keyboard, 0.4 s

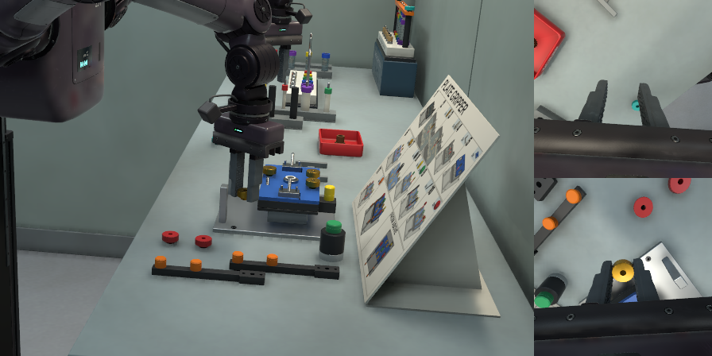R -9 433 1228, 0 100 0, -78 0 63, 24. L 34 342 1727, 0 100 0, -83 0 -56, 36. Base. Camera 525, 2 32 95, 100 -6 0

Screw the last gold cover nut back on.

R> d21 r21 w66 q44 x23
